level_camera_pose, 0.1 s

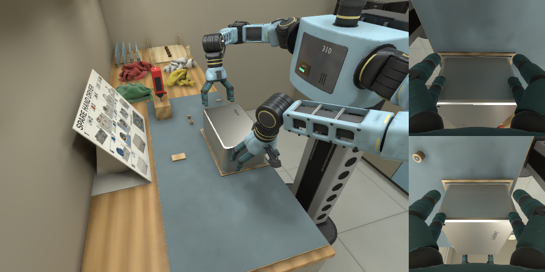R 42 449 814, 7 96 -28, 96 1 27, 96, tips 19 -56 131, 19 56 131, -19 56 132, -19 -56 131. L 134 481 492, -8 95 28, -96 0 -27, 95, tips 18 56 132, 19 -56 131, -19 -56 131, -19 56 131. Base. Camera 1440, -2 62 79, 100 3 0
R511612453507596472596501527096t500500500i500500500m500500500r500500500 L534620373492595528404500473095t500500500i500500500m500500500r500500500 B500500500

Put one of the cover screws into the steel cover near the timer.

R511612453507596472596501527103t500495500i500505500m500505500r500494500 L534620373492595528404500473096r500499500
